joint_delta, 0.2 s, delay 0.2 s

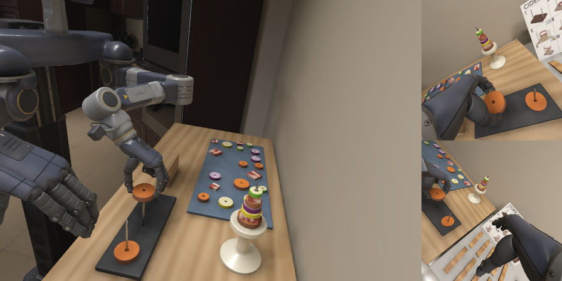R joints 76 82 -42 82 90 -102 -24, 443 -433 273, -1 1 -100, 88 48 0, 96, tips 15 -12 123, 21 106 124, 4 106 125, -13 107 122, -28 104 102. L joints -17 92 -89 82 56 -102 116, 430 -157 135, 4 -12 -99, -95 -32 0, 50, tips 15 -13 125, 24 -78 125, 6 -77 125, -10 -43 56, -22 -42 51. Torso joints 583. Base. Camera 717 -625 542, -24 88 -42, 94 32 12

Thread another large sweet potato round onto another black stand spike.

R501497498503498502500500 L523444456536438559563485t501489499i499506499m500505499r500501500l501500500 T503 B500500500
